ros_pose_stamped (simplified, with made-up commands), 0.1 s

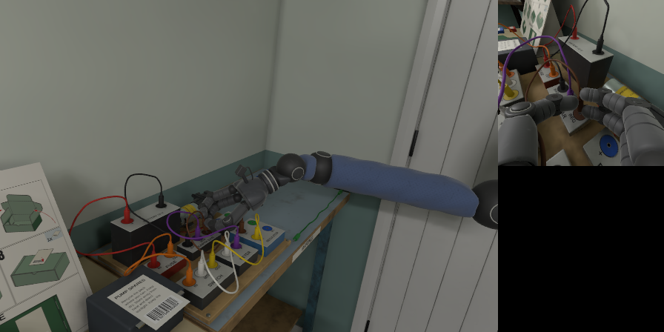R 939 -172 887, 74 45 -50, 52 -86 0, 3, tips 0 -16 159, 15 8 160, -15 12 160. Base. Camera 742 553 1304, 13 -94 -33, -98 -16 8
pose: {position: {x: 0.9394, y: -0.1724, z: 0.8865}, orientation: {x: -0.834, y: -0.234, z: -0.482, w: 0.132}}
gripper: {position: 0.0029}
thumb: {thumb_x: 0.0000, thumb_y: -0.0155, thumb_z: 0.1588}
index: {index_x: 0.0152, index_y: 0.0075, index_z: 0.1600}
middle: {middle_x: -0.0152, middle_y: 0.0123, middle_z: 0.1603}
base: {forward: 0.0000, left: 0.0000, turn_left: 0.000}

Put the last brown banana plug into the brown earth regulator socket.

pose: {position: {x: 0.9335, y: -0.1759, z: 0.8820}, orientation: {x: -0.835, y: -0.234, z: -0.481, w: 0.132}}
gripper: {position: 0.0000}
thumb: {thumb_x: 0.0000, thumb_y: -0.0095, thumb_z: 0.1558}
index: {index_x: 0.0152, index_y: 0.0025, index_z: 0.1580}
middle: {middle_x: -0.0152, middle_y: 0.0083, middle_z: 0.1583}
base: {forward: -0.0001, left: -0.0001, turn_left: 0.000}
